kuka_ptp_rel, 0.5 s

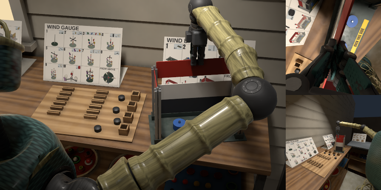R joints 117 40 76 83 110 97 -79, 829 -245 298, 0 -1 -100, -87 -50 1, 3. Torso joints 516. Base. Camera -322 -611 1040, 70 38 -61, 45 -89 -3

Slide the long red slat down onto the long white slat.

PTP_REL {A1 -1.45, A2 0.68, A3 -0.84, A4 1.55, A5 -0.98, A6 -2.18, A7 0.49}
GRIP(0.0)
